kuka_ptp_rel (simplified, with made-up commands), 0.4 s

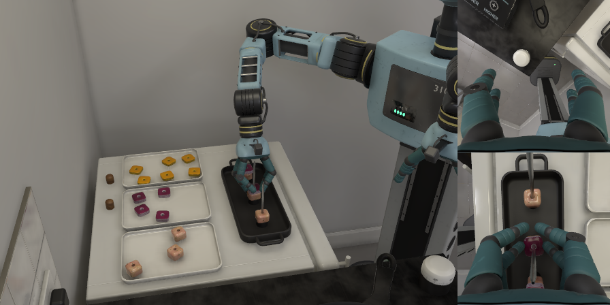R joints 106 85 -117 125 -88 57 -107, 423 -260 67, 23 34 -91, 81 -58 0, 7, tips 19 -14 128, 19 9 127, -19 22 131, -19 -23 131. L joints 118 47 -89 109 -64 104 -25, 399 164 284, 0 0 -100, 0 -100 0, 112, tips 19 66 131, 19 -66 131, -19 -66 131, -19 66 131. Torso joints 684. Base. Camera 1164 384 837, -59 -59 -56, -70 71 -1

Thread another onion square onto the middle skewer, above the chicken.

R: PTP_REL {A1 0.15, A2 -0.04, A3 0.19, A4 -0.01, A5 0.19, A6 0.25, A7 0.03}
R: GRIP(18.9)
R: SET_thumb({thumb_x 0.0, thumb_y -7.7, thumb_z 1.6})
R: SET_index({index_x 0.0, index_y 8.8, index_z 1.9})
R: SET_middle({middle_x 0.0, middle_y 9.2, middle_z 2.4})
R: SET_ring({ring_x 0.0, ring_y -9.1, ring_z 2.5})
